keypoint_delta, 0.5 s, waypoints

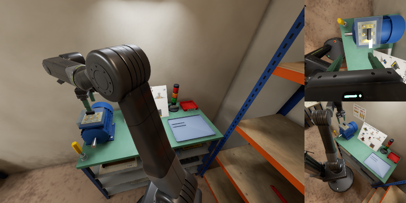R -336 361 474, 0 100 0, -21 0 98, 80. Base. Camera 739, 0 59 81, 100 0 0

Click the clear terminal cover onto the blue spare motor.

R502502499501499499501500499 B500500500
